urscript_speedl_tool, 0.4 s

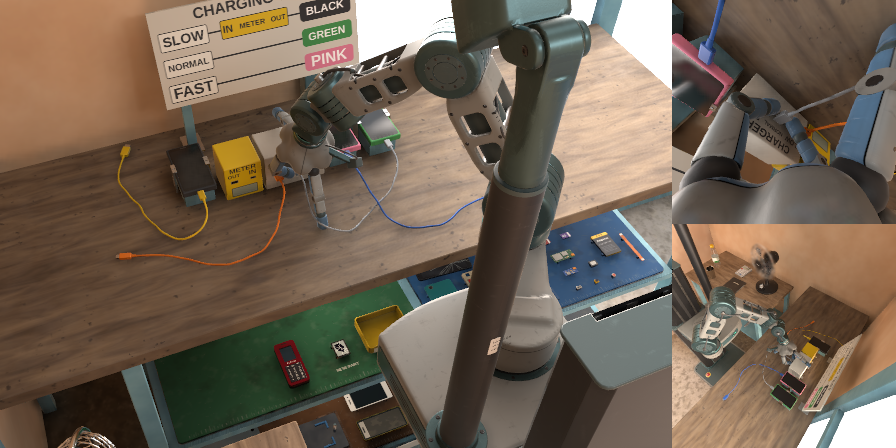R -70 1072 1128, -16 91 39, -92 1 -40, 18, tips 0 -20 158, 126 0 137, 0 17 157, -124 0 138. Base. Camera 1123, 0 74 68, 100 0 0

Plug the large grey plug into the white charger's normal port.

speedl(in_tool([0.004, 0.001, -0.008, -0.10, 0.00, -0.22]), a=5)
rq_move(220)
set_thumb([0.000, 0.003, 0.000])
set_index([0.000, 0.000, 0.000])
set_middle([0.000, 0.004, 0.000])
set_ring([0.000, 0.000, 0.000])
set_base([0.000, 0.000, 0.000])
